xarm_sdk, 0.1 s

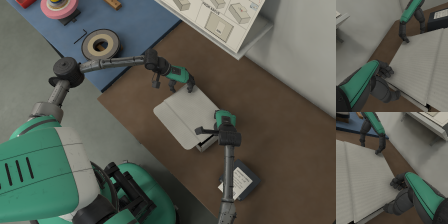R 581 -115 103, -8 12 -99, 78 63 2, 55, tips 14 11 125, 21 82 126, 4 80 125, -13 81 122, -28 83 110. L 588 103 105, -9 -11 -99, -75 67 0, 50, tips 15 -13 124, 21 -80 125, 4 -77 125, -13 -81 122, -28 -82 110. Base. Camera 274 -328 1183, 17 34 -92, 74 -67 -11
right.set_servo_cartesian([581.0, -114.8, 102.9, 178.9, -8.3, 129.0])
right.set_gripper_position(489)
right.move_thumb(14.1, 10.7, 124.6)
right.move_index(21.4, 81.8, 125.7)
right.move_middle(4.2, 80.2, 124.7)
right.move_ring(-12.9, 81.2, 122.0)
right.move_little(-27.6, 83.3, 109.6)
left.set_servo_cartesian([588.3, 102.8, 105.2, -179.9, -8.1, -131.8])
left.set_gripper_position(445)
left.move_thumb(15.1, -13.3, 124.4)
left.move_index(20.7, -80.4, 125.4)
left.move_middle(3.5, -76.8, 124.8)
left.move_ring(-12.6, -80.6, 121.8)
left.move_little(-27.8, -82.4, 109.6)
base.move(0.0, 0.0, 0.0)

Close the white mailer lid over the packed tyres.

right.set_servo_cartesian([583.4, -111.1, 92.1, 180.4, -8.9, 128.4])
right.set_gripper_position(344)
right.move_thumb(20.6, 30.8, 122.0)
right.move_index(20.4, 79.4, 124.7)
right.move_middle(2.4, 90.8, 127.9)
right.move_ring(-12.9, 81.0, 122.0)
right.move_little(-27.5, 83.2, 109.6)
left.set_servo_cartesian([589.7, 102.3, 95.8, -180.8, -8.7, -131.9])
left.set_gripper_position(497)
left.move_thumb(15.7, -13.4, 124.6)
left.move_index(20.6, -80.5, 125.5)
left.move_middle(3.6, -89.3, 127.3)
left.move_ring(-12.6, -81.1, 121.8)
left.move_little(-27.8, -83.3, 109.5)
base.move(-0.2, -0.1, 0.0)
